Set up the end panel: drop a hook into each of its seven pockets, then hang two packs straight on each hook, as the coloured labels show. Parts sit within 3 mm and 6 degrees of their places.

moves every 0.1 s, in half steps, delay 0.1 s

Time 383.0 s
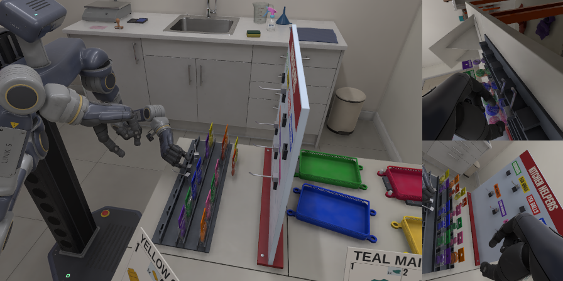C537 R453600377528596495570483569015t515525625i515567626m506543575r490540566l479539559e388617334 L476681455581553475530500595016t515475624i516431625m506457574r490460566l478460559e395689537

hold
L503506501
L507516501501500502500
L509522500
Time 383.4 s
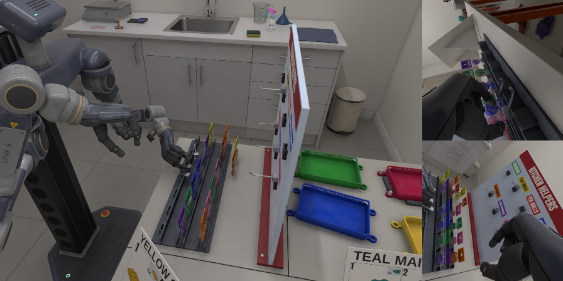C537 R453600377528596495570483569015t515525625i515567626m506543575r490540566l479539559e388617334 L476682455581553475530500595016t515475624i516431625m506457574r490460566l478460559e395689538

L508522498
L504514500
hold
hold
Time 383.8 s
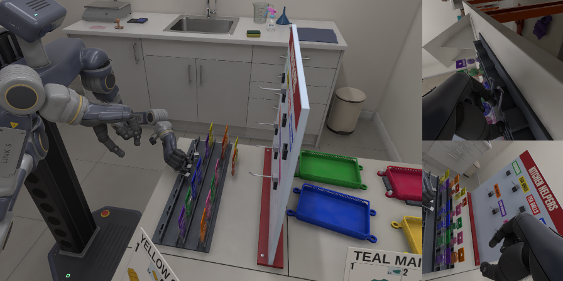C537 R453600377528596495570483569015t515525625i515567626m506543575r490540566l479539559e388617334 L478686455580554475530500595016t515475624i516431625m506457574r490460566l478460559e395689538

hold
Lt500496500i500504500
L498500501
Lt500496500i500505500
Lt500496500i500505500
Li500505500
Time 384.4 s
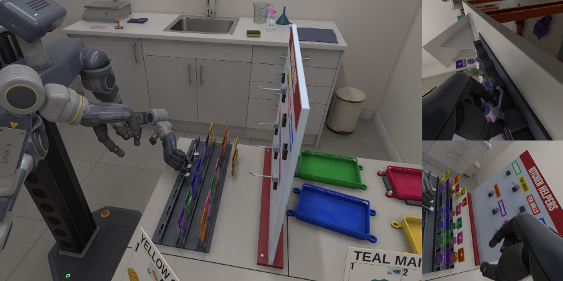C537 R453600377528596495570483569015t515525625i515567626m506543575r490540566l479539559e388617334 L478686455580554475530500595010t516471624i516435625m506457574r490460566l478460559e395689538

Lt500497500
Lt500496499i500505499m500500499
Lt500490497i501511496m500500497r500500497l501500498
Lt501484495i503516494
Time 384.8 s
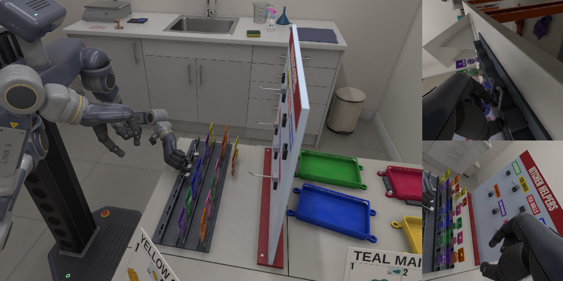C537 R453600377528596495570483569015t515525625i515567626m506543575r490540566l479539559e388617334 L478686455580554475530500595007t515470625i515438626m506457574r490460566l478460559e395689538

Lt501484495m500500497r500500497l501499497
L498486501t502482494i503516494m500500497r500500497
L498470501m500500497r500500497l500500498e513504485
L502454504m500500497r500500497l500500498e531502490
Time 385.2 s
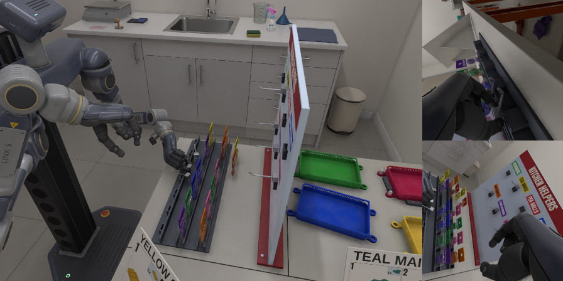C537 R453600377528596495570483569015t515525625i515567626m506543575r490540566l479539559e388617334 L478685455581554475530500595006t515469624i516439625m506457570r490460563l479460556e396689538

L510440506e557490508
L528430511500498500500m500500497r500500497l500499498e588470530
L549424518
L564418522499498498500t502483495m500500497r500499497l500499498
